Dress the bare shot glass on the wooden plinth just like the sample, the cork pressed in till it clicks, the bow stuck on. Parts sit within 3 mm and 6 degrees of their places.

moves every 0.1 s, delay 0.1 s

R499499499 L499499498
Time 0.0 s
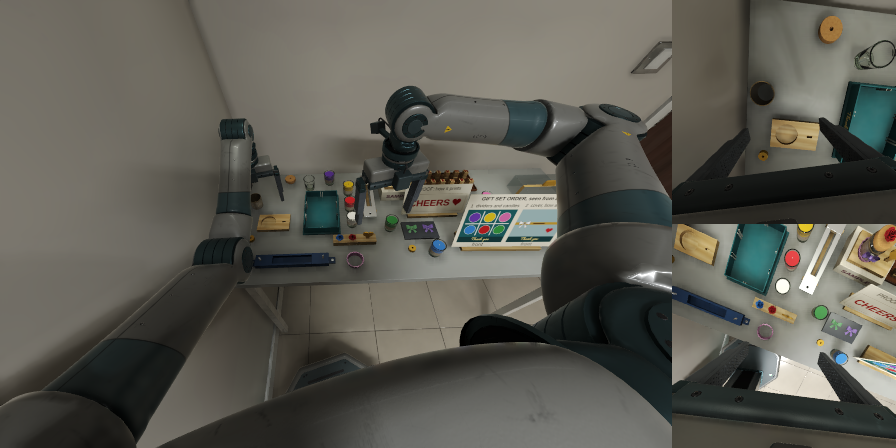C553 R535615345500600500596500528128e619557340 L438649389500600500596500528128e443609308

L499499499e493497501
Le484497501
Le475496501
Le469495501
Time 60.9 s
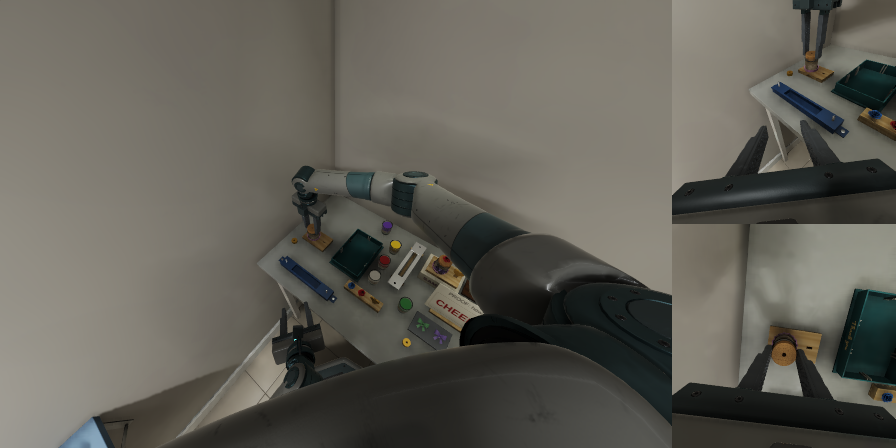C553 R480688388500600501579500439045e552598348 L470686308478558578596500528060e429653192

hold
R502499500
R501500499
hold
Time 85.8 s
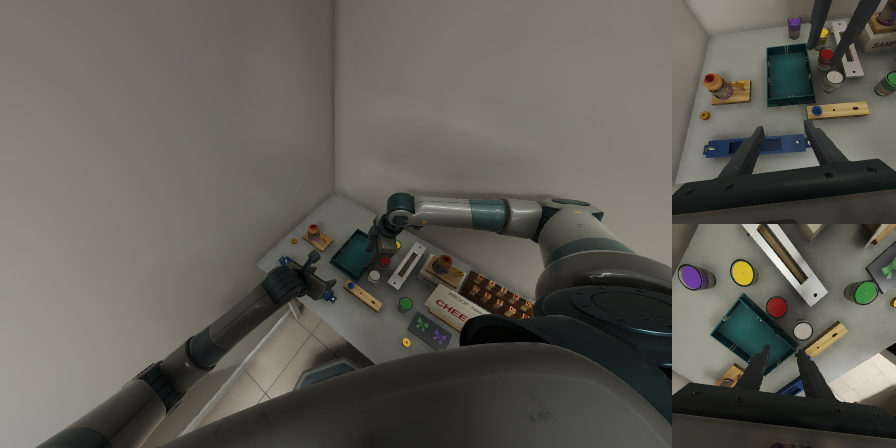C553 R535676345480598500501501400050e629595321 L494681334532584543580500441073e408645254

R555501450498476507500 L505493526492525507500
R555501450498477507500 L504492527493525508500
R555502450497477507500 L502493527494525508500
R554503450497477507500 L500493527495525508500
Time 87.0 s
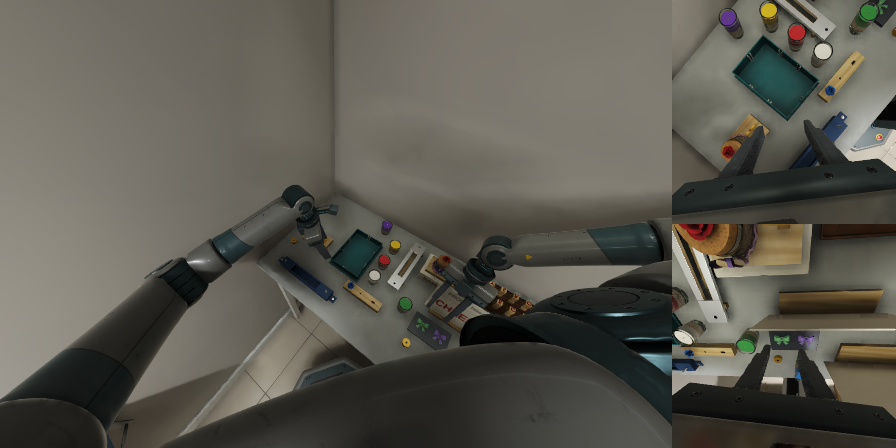C553 R584683299469591471569500427050e658563289 L494677360523597503514500401073e416616299

R509523474 L486496529501524510500
R502517484 L484496530502524510500
R499509492500498500500 L483497529502525511500
L482497529503525511500
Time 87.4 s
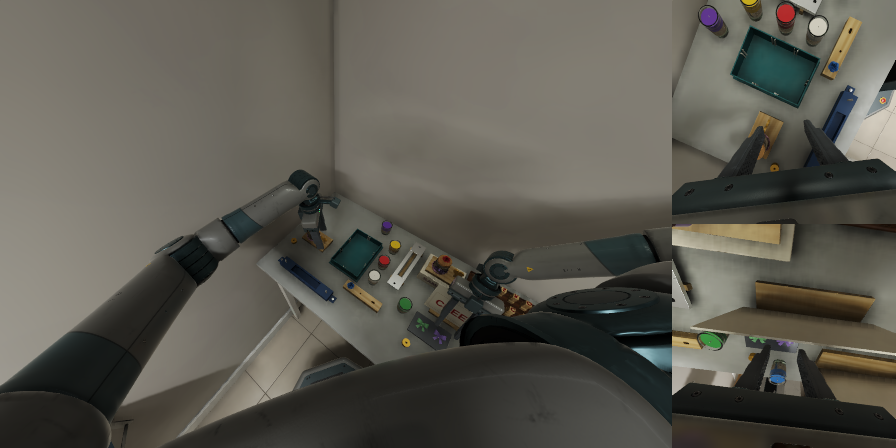C553 R589690290471589464578500437050e658566289 L490676369513599498488500401073e423607308

L481498529503525510500
L480500529504524510500
L479502528505525510500
L480505525505523509500
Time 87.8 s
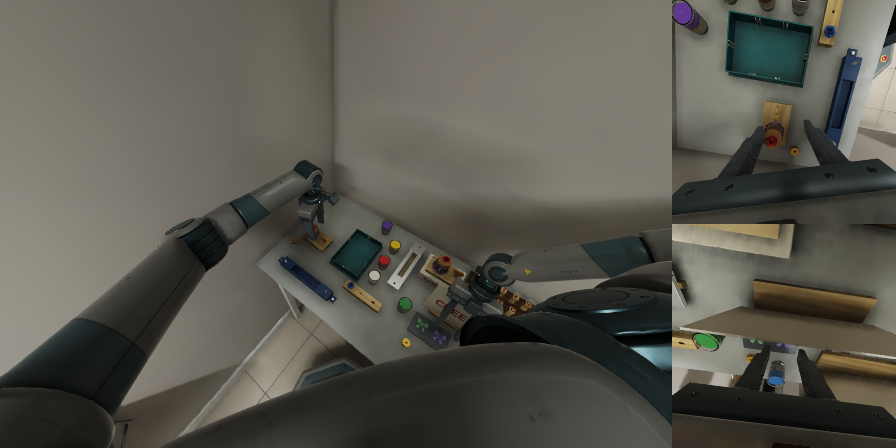C553 R589691289471589464578500438050e658567289 L485676378502600499462500407073e430599313

L483508521505521508500
L487512514504516506500
L492515508503511504500
L496514502
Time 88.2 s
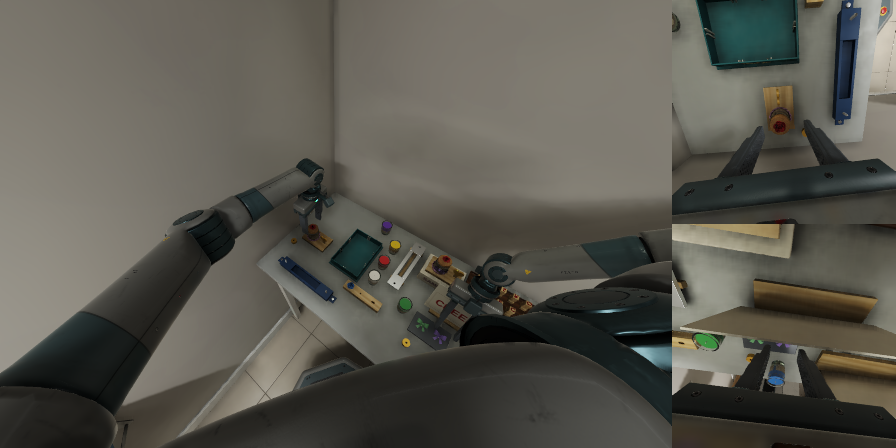C553 R589691289471589464578500438050e658567289 L480678386493600504442499419073e434596315

hold
L498504499501500500500
hold
hold
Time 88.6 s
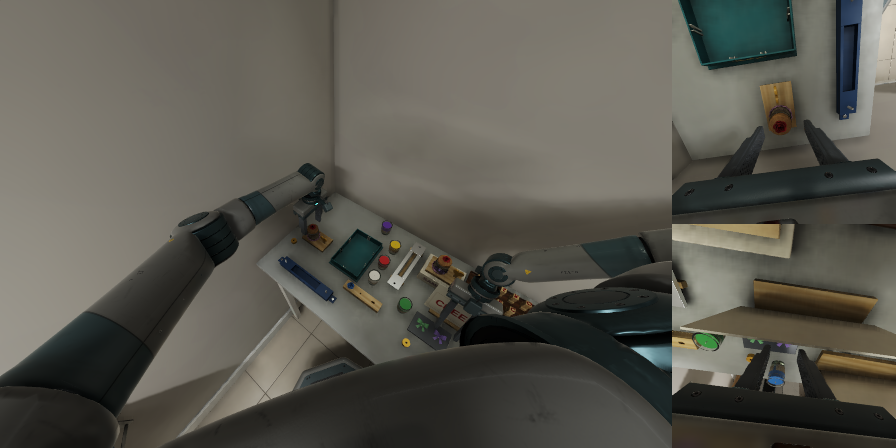C553 R589691289471589464578500438050e658567289 L479682387492600506438499422073e435597315

hold
L500499498
hold
hold
hold
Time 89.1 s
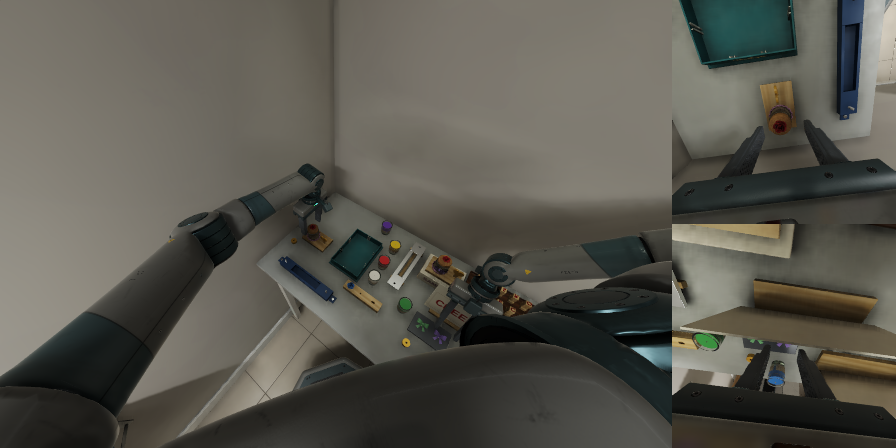C553 R589691289471589464578500438050e658567289 L479682387492599506438500421073e435598314

hold
hold
R499500499 L499498499
R498500499
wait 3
R496508496
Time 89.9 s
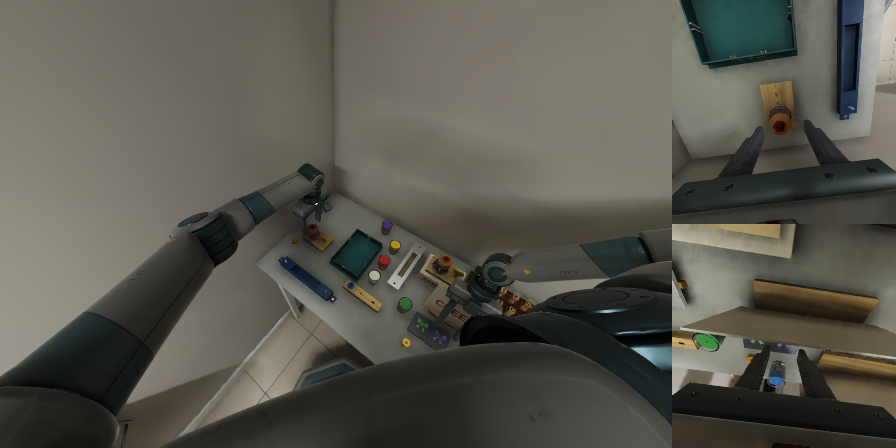C553 R589692289471589464578500438050e658567289 L479682387492599506438500421073e435598314

R494516493500499500500
R492522490
R493522490
R494517491
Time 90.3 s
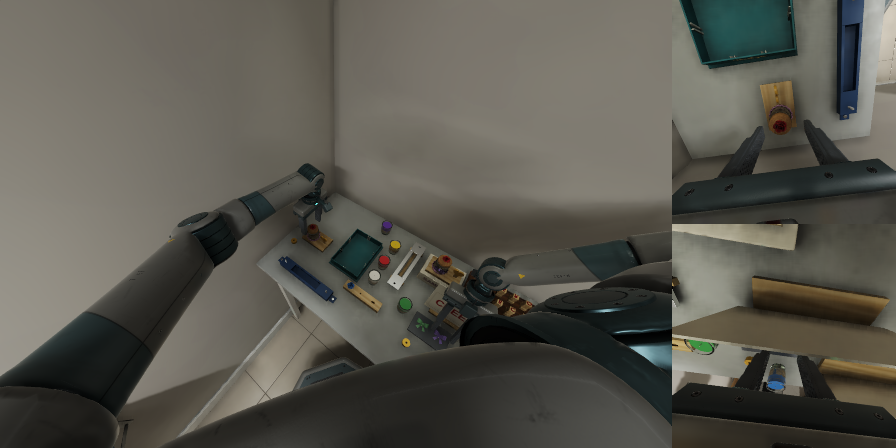C553 R587696288471589464579500438050e657570290 L479682387492599506438500421073e435598315

R496512494e495510506
R496506496
hold
hold
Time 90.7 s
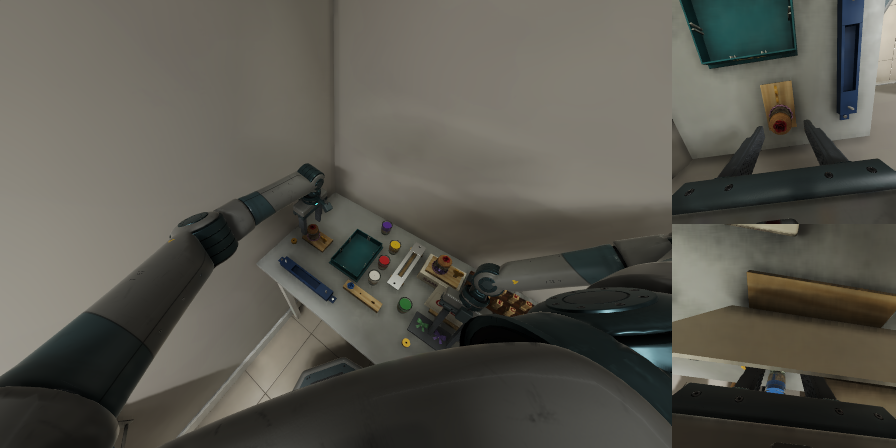C553 R586700286471589464579500438050e655574291 L479682387492599506438500421073e435598315

hold
hold
R500499498500500500480
hold
hold
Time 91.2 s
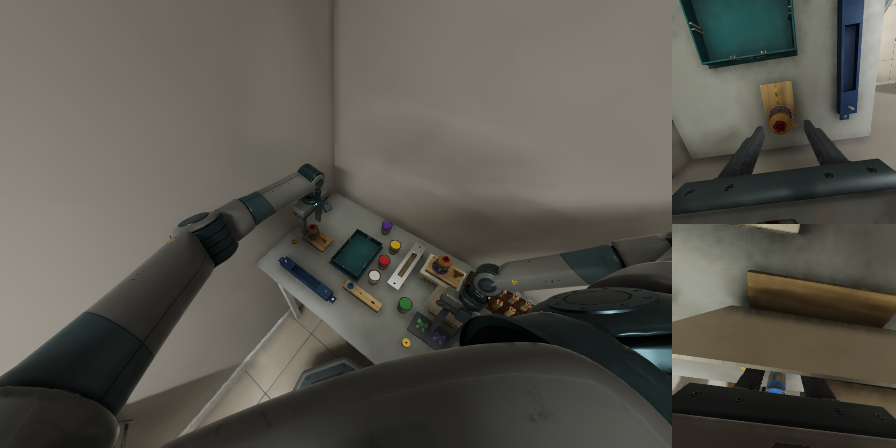C553 R586700286471589464579500438045e655575292 L479682387492599506438500421073e435598314

hold
R500499499500500500494
hold
hold
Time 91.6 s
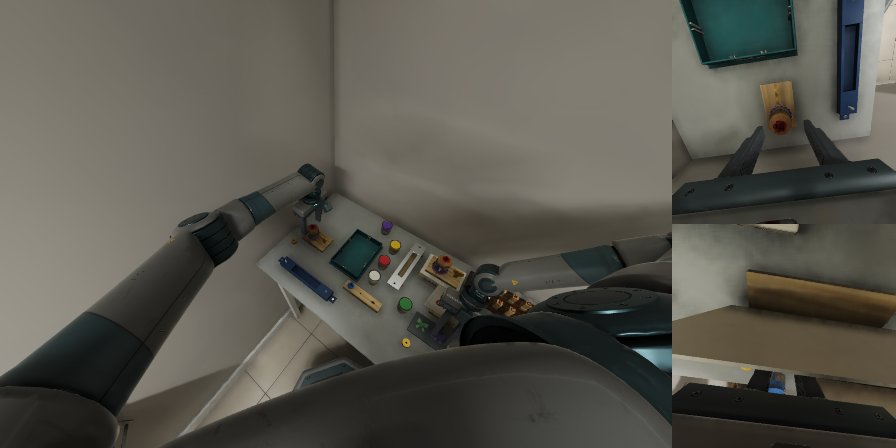C553 R586700286471589463579500438030e655575292 L479682387492599506438500421073e435598314

R499499499500500499490
hold
R499499499500500500503
hold
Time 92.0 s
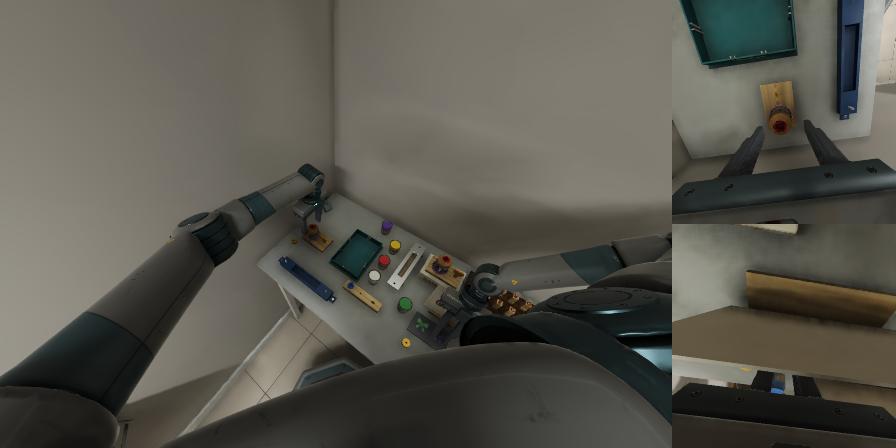C553 R586700286472589463579500438025e655575292 L479682387492599506438500421073e435598314

hold
hold
hold
hold
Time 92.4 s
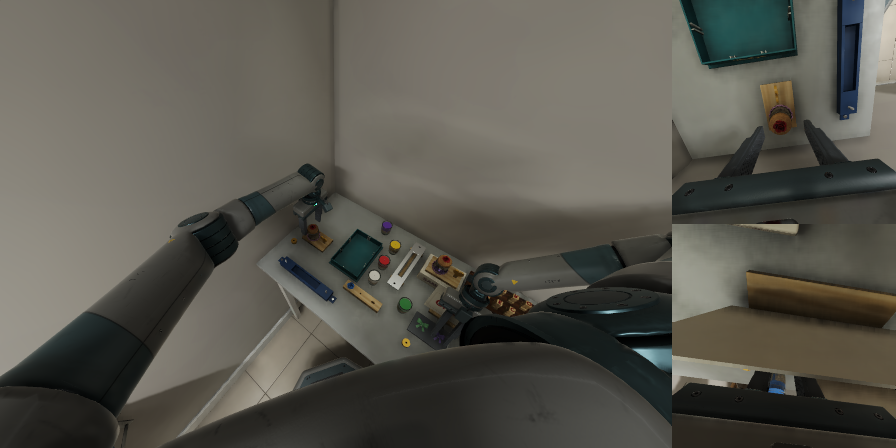C553 R586700286471588463579500438031e655575292 L479682387492599506438500421073e435598314

R499499498
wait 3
R499498499
R499491499
R498482500
R494465503502500498500
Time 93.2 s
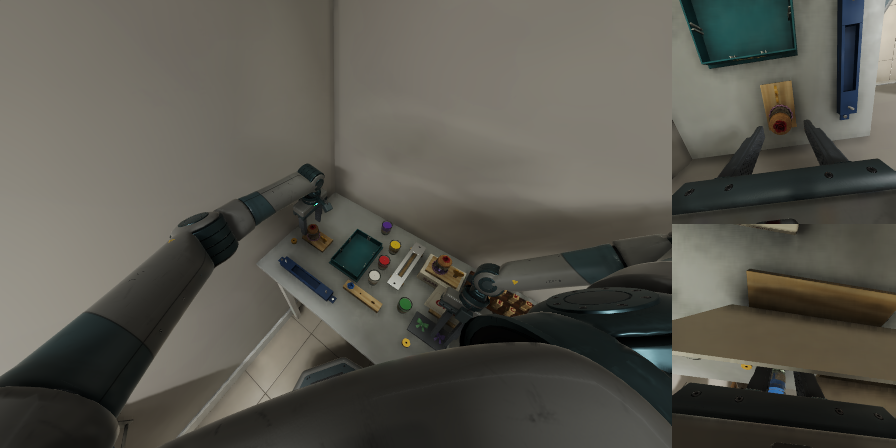C553 R586699286471588463579500438030e655574292 L479682387492599506438500421073e435598314

R486454507505500496500
R471456516510499493500
R456467525514499490500
R445480533517500488500
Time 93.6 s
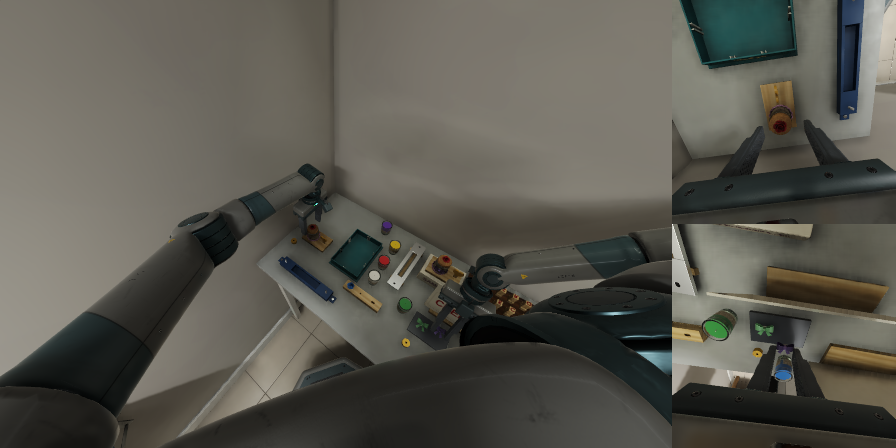C553 R581687289476592468579500439030e657568290 L479682387492599506438500421073e435598315

R439489539518500486500
R437494542519501486500
R435495543520501486500
R435496543520501486500e432572549
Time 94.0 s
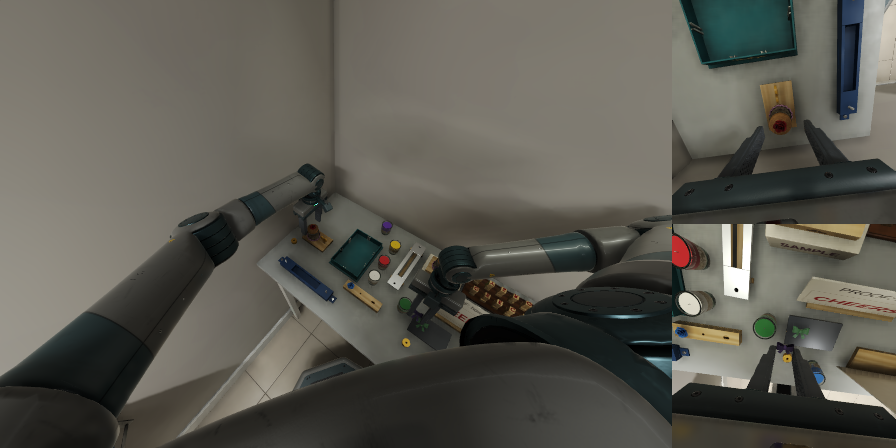C553 R563684300490598485580499439030e650582299 L479682387492599506438500421073e435598314

R435497543521501486500e421569550
R436498542520501485500
R436499542520501485500
R436499542520500485500e401544545
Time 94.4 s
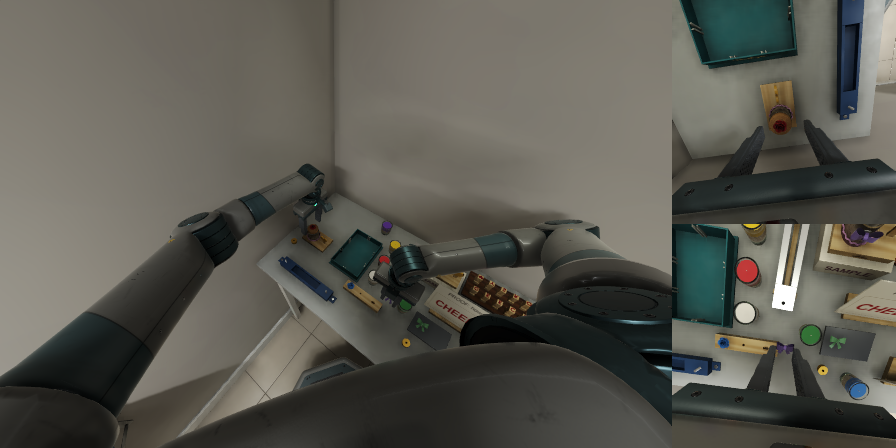C553 R544684314505600505579500438030e628604314 L479682387492599506438500421073e435598314

R436500542520500485500e396524551
R437500542520500485500e391504555
R437500542519500485500e388487556
R438500543519500486500e386476550
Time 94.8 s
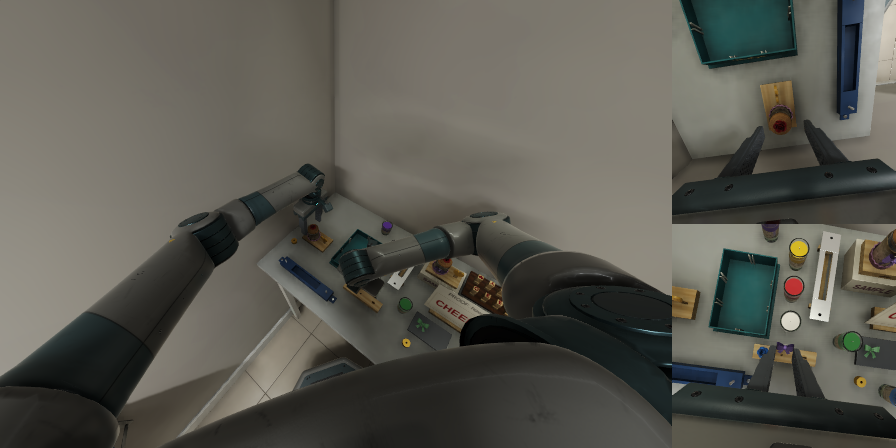C553 R525685327520595525579500438030e597615329 L479682387492599506438500421073e436598314

R438500544519500486500e385468542
R439500545520500486500e385466530
R439501545520500486500e391474514
R439501545519500486500
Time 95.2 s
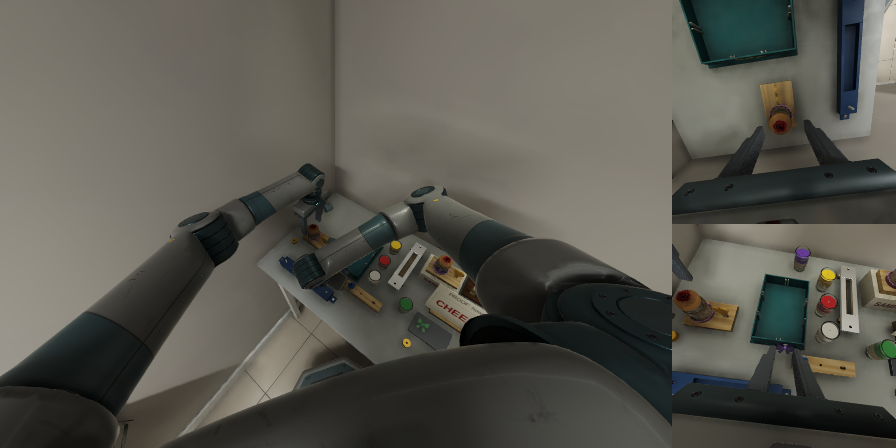C553 R507685340534584543578500438030e563607343 L479682387492599506438500421073e436598314

R439502545519500486500
R440504546519499486500
R442506547519499486500
R448507545517499487500
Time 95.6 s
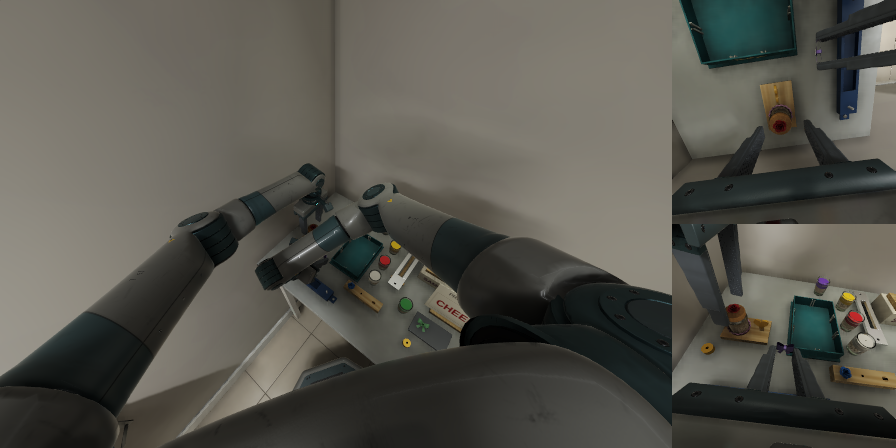C553 R489687355546567558578500438030e533603341 L480682387492599506438500421073e436597314

R454508542516499488500
R463510539514499490500
R474513536513499491500
R485515534511499492500
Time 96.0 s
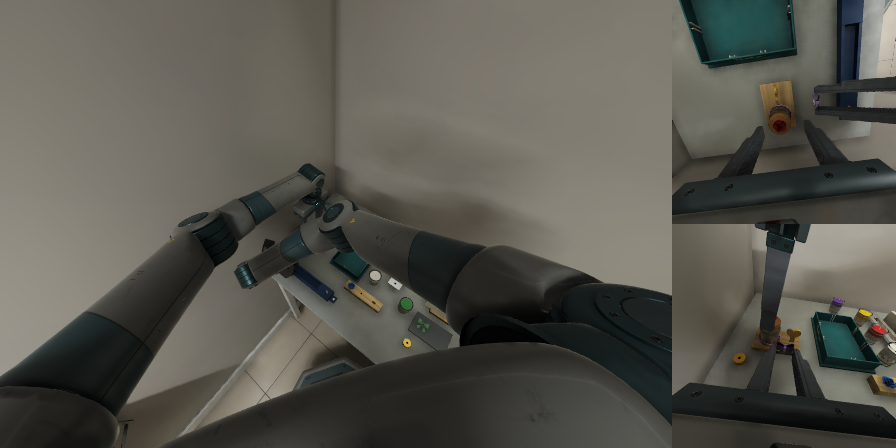C553 R475690369555550567578499437030e510606329 L480682387492600506438500421073e437597314

R495514528508499494500
R502513521
R506510513
hold
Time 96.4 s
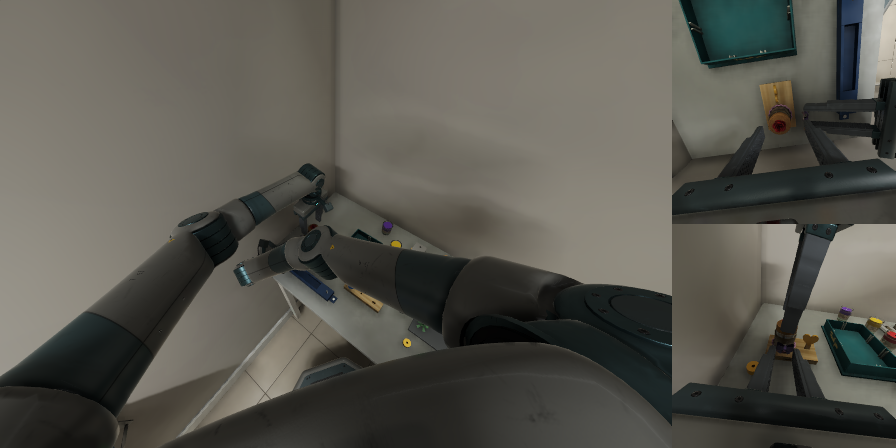C553 R473694378558540571578500437030e498612315 L480682387492600506438500421073e437598314

hold
hold
hold
hold
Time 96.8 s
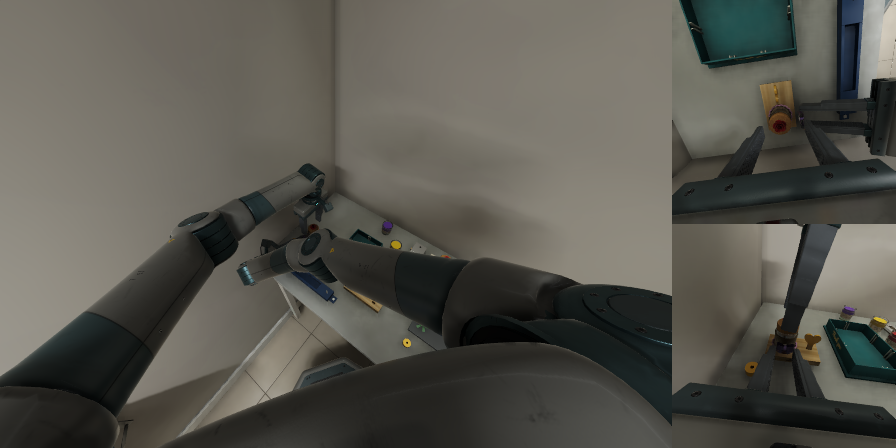C553 R474695379557540572578500438030e498613313 L480682387492600506438500421073e436597314

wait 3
R502498499
R503498499
hold
hold
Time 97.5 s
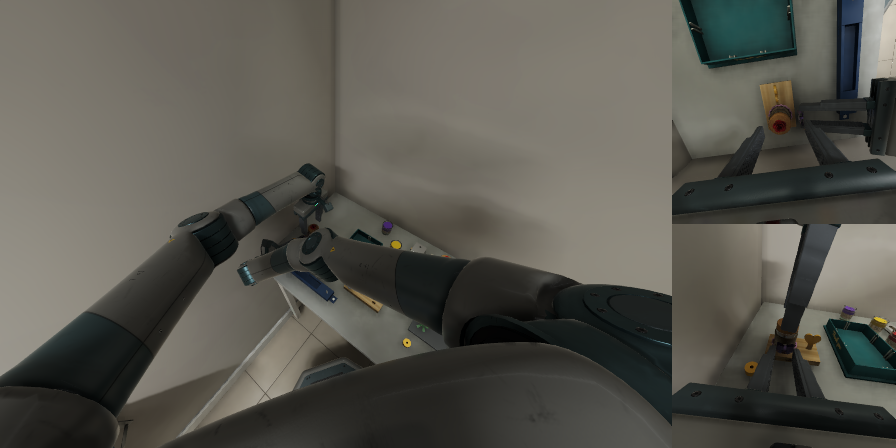C553 R474695379557540572578500438030e499613314 L480682387492600506438500421073e436598314

R502499499
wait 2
R501499499501500500500
R503498501502499499500 L501503499502500499500
R505498504503499498500 L502507499504500497500
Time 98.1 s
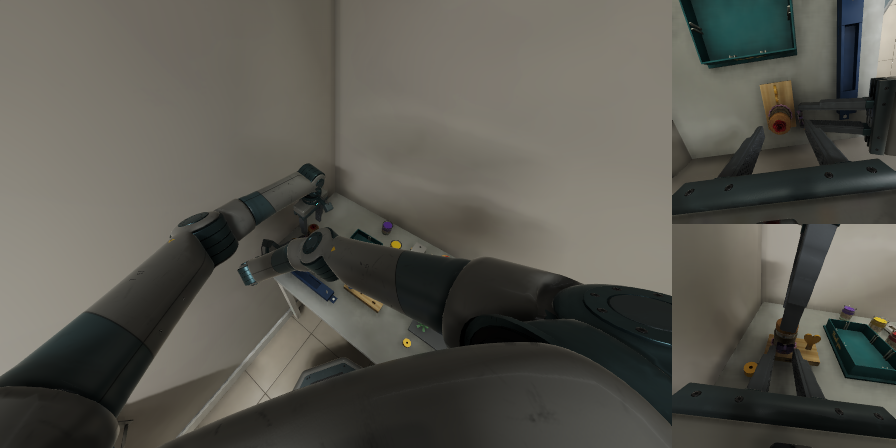C553 R474695379557540572578500438030e499613314 L480682387492600506438500421073e436597314

R507498505503499498500 L502512499505500496500
R506500505 L503513499506500495500
R505500504 L502514499
R504500503 L501515499
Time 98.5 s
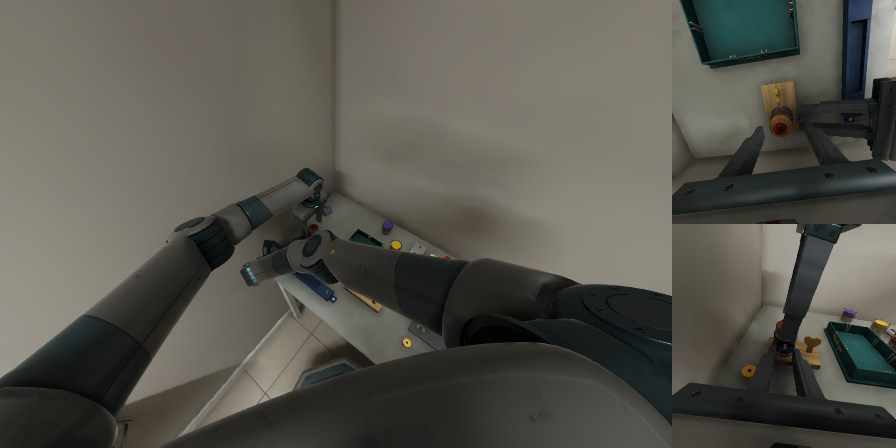C553 R475695380557537573579500439030e499614313 L480685387495599510439505421073e433600313

R503500501 L501516499
L501516499
R502500499 L501516499
R502500499 L501515499
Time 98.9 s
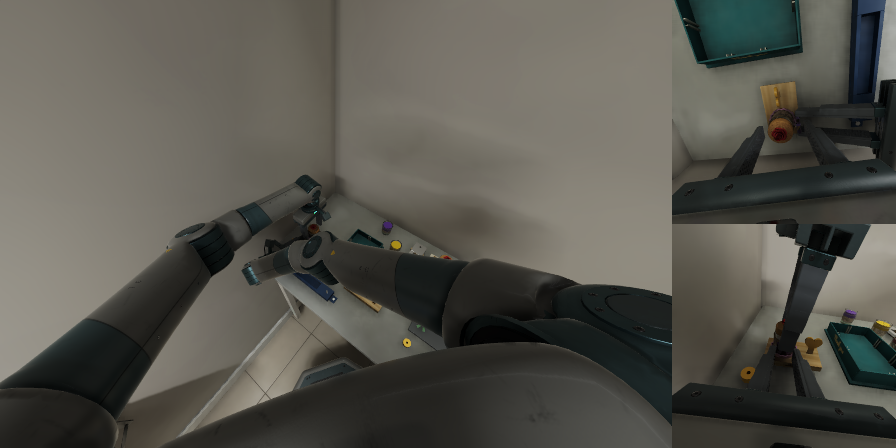C553 R476696381557537574579500439030e499615313 L480690387497599512439508421073e433603311

Re500506493 L500511499
L500508499
hold
hold
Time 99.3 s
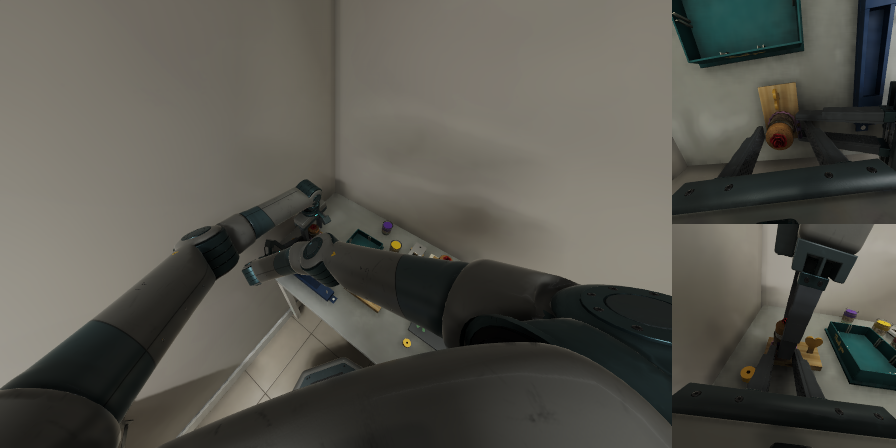C553 R476696381557537573579500439030e499616312 L480694387497599512439508421073e436605310

hold
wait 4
L502499499
hold
hold
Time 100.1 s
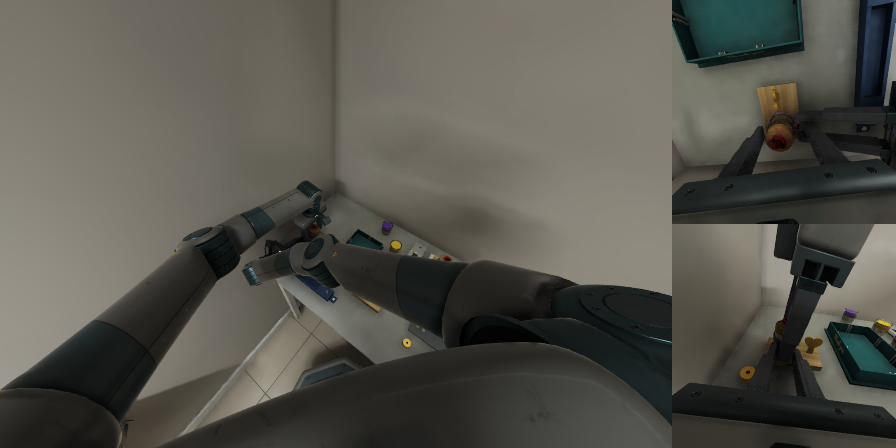C553 R476697381557537574579500439030e499616312 L480695387497599512439508421073e436605310

hold
hold
R501499499500500500520 L500498498500500500491
hold
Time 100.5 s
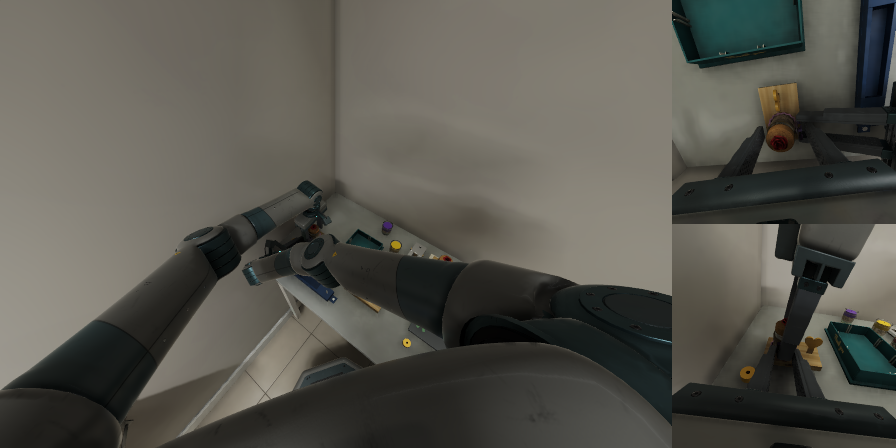C553 R476697381557537574579500439030e499616312 L481695387497599512439508421072e437605310

hold
R501498498
hold
hold
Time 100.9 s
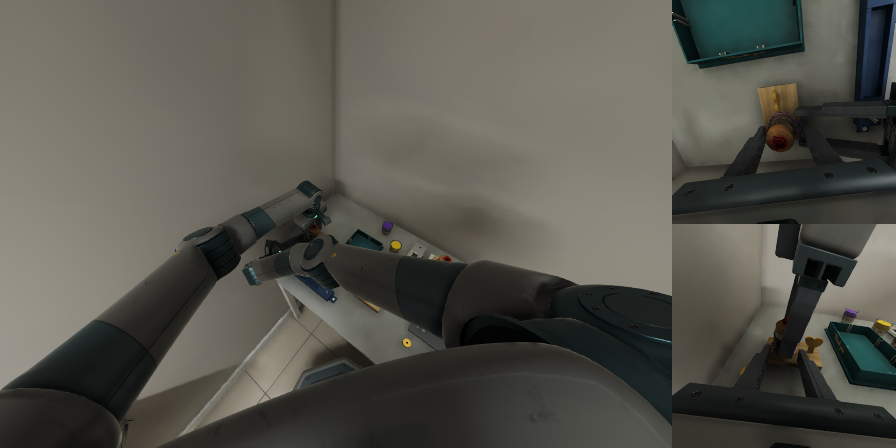C553 R476697381557537574579500439050e499616311 L481695387497599512439508421064e436605310

hold
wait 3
R498496494 L501499499500500500492
R495494487
R491490477
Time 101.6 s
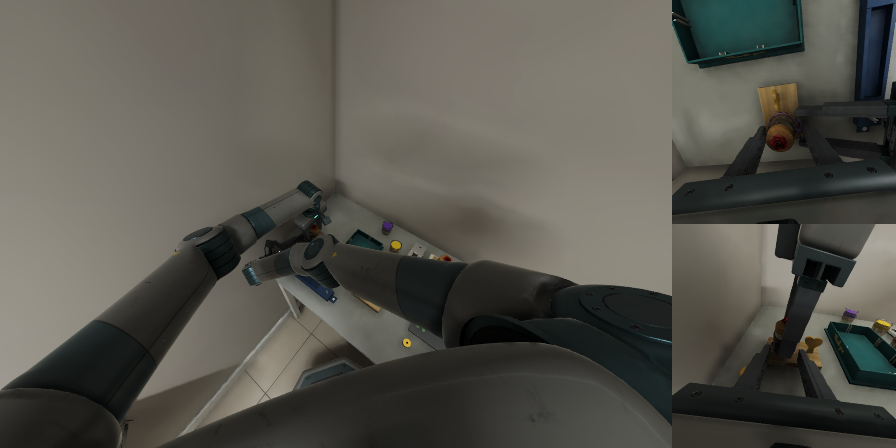C553 R476696381557537573579500439050e499616312 L481695387497599512439508421063e436605310

R489487471501500500500
R489486468
R491487470
R494491478
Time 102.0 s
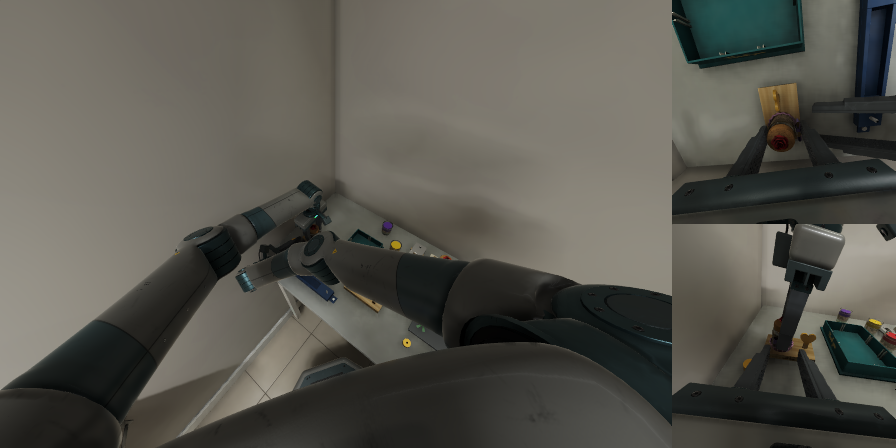C553 R472693373557536574579500439050e499614313 L481695387497599512439508421058e437605310

hold
hold
hold
hold
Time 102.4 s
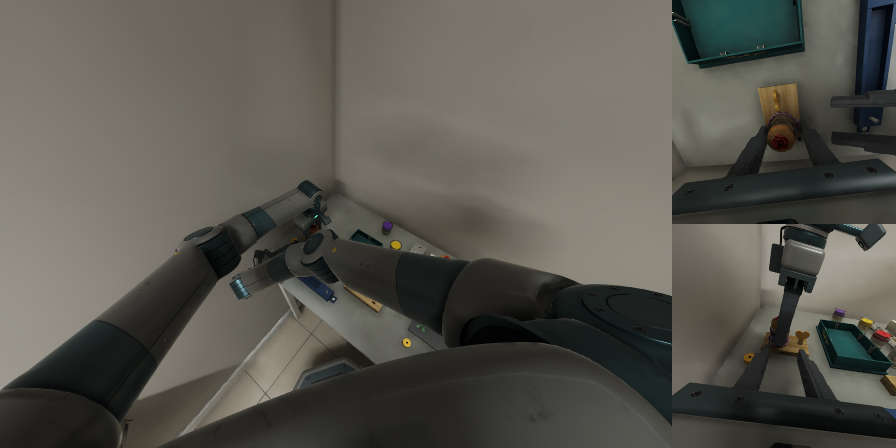C553 R471692369557536574579500439050e499614314 L481695387497599512439508421058e437605310

hold
L500499499501500500496
hold
hold
hold
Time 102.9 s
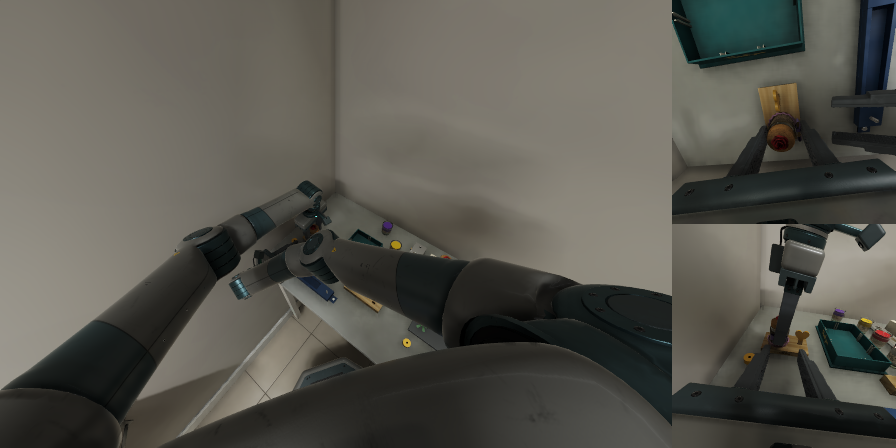C553 R471692369557536574579500439050e499614313 L481695387497599513439509421058e436605310

L500499499500500500509
hold
hold
hold
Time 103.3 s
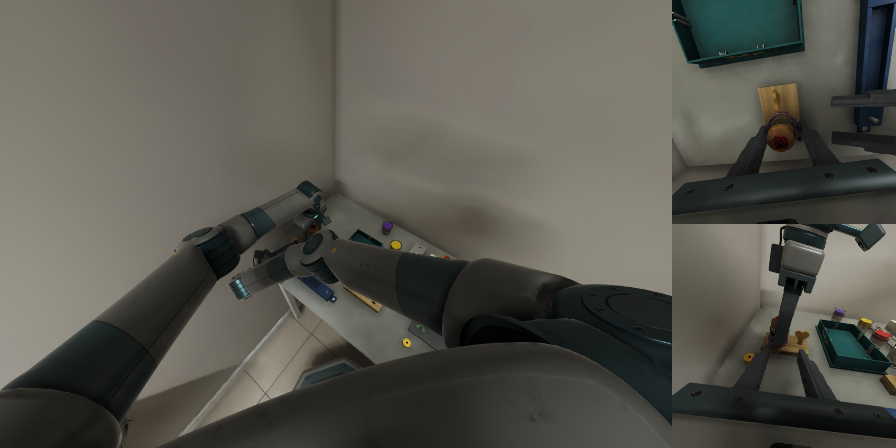C553 R471692369557536574579500439050e499614313 L481695387498599513439509421059e436605310

R501498499
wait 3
L501499499500500500510
L501499499500500500508
R501499499
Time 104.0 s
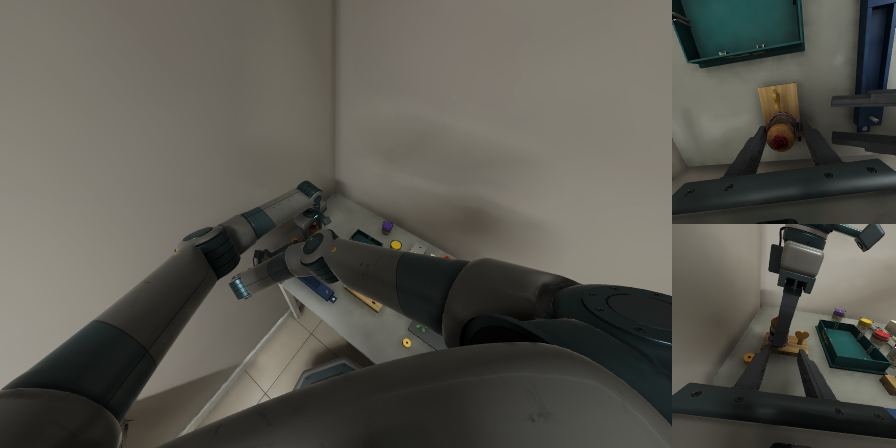C553 R471691369557536574579500439050e499614314 L481695387498599513439508421068e436605310

hold
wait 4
L501493499
L502486499
L501474499
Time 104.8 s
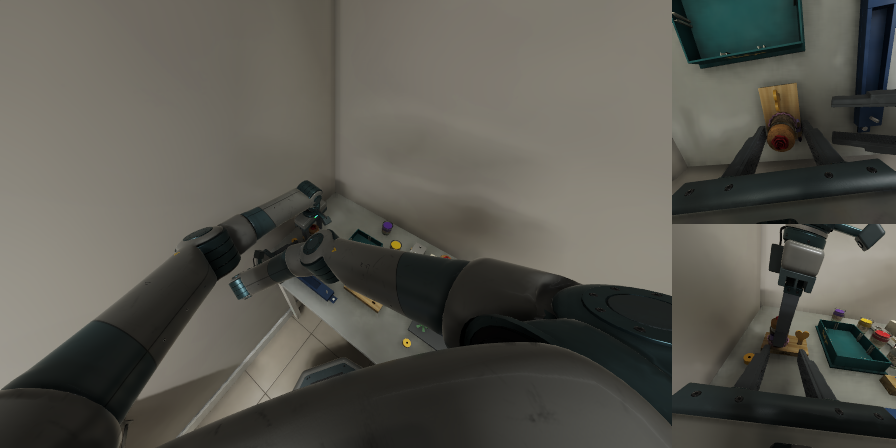C553 R471691369557536574579500439050e499614313 L481694387498599513439509421067e436605310

L501464499
L500454499
L500449498
L500449498
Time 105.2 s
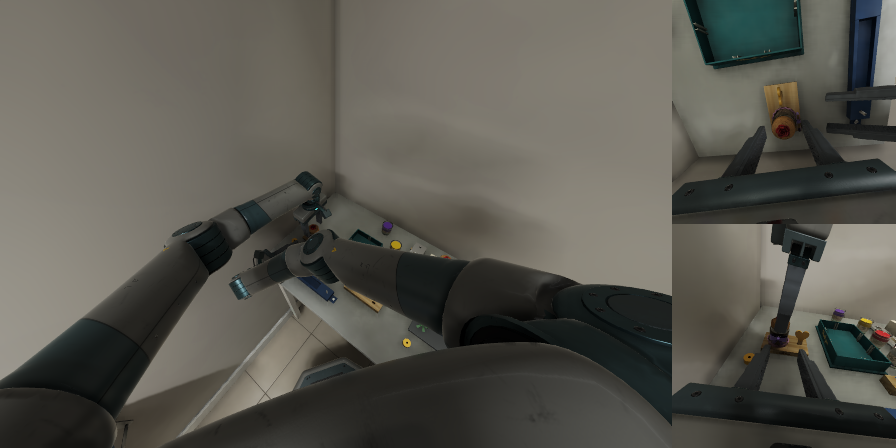C553 R471691369557536574579500439050e499614313 L481684387498599513439509421067e432602312

L500453498
L501463498
L501472499e495485506
L501483499
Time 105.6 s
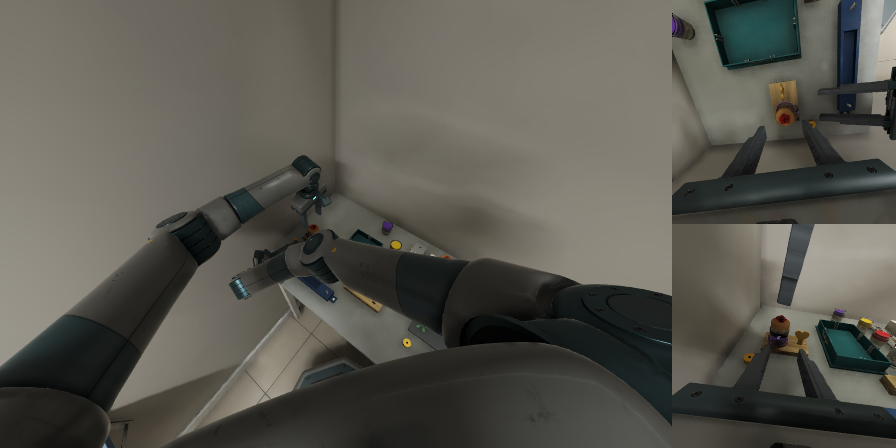C553 R471691369557536574579500439050e499614313 L481670387498599513439509421067e427596314

hold
hold
hold
hold
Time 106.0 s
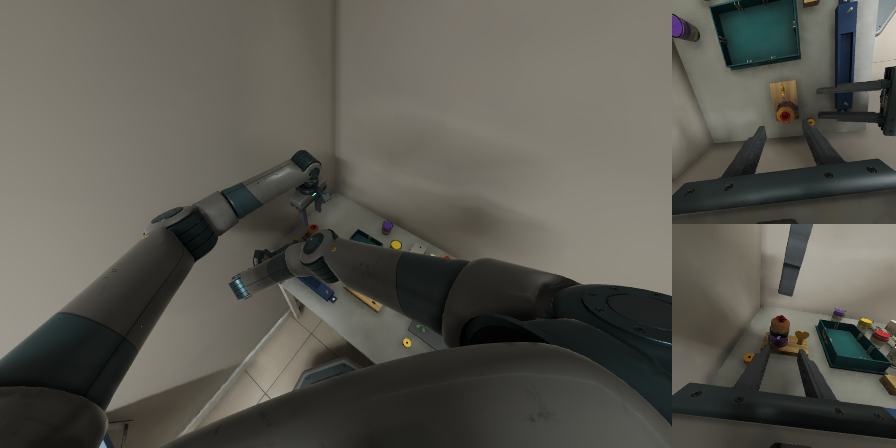C553 R471691369557536574579500439050e499614314 L481667387498599513439509421067e426594315

hold
hold
hold
hold
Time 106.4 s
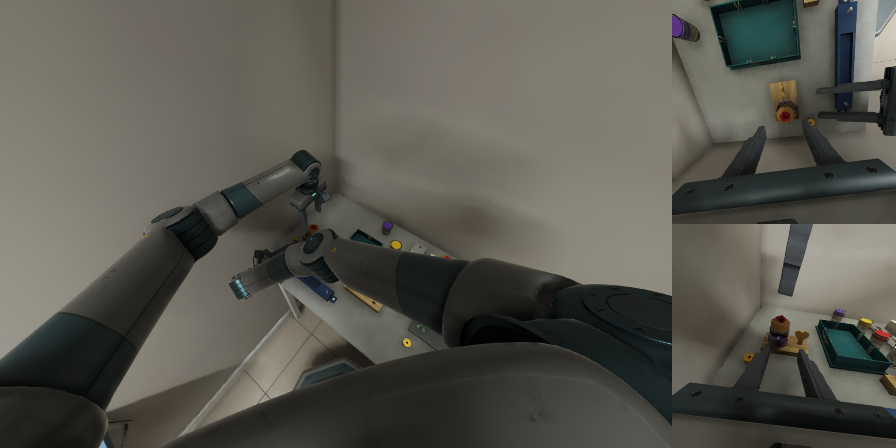C553 R471691369557536574579500439050e499614314 L481667387498599513439508421067e426594315

hold
hold
hold
hold
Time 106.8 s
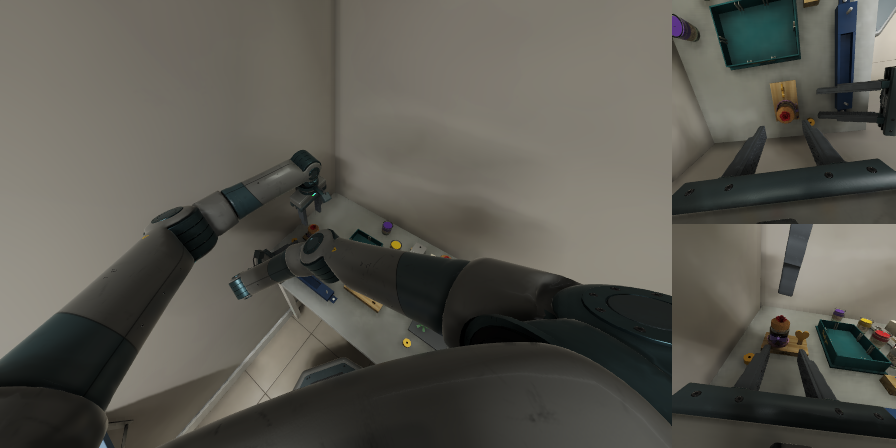C553 R471691369557536574579500439050e499614314 L481667387498599513439508421067e426594315

done
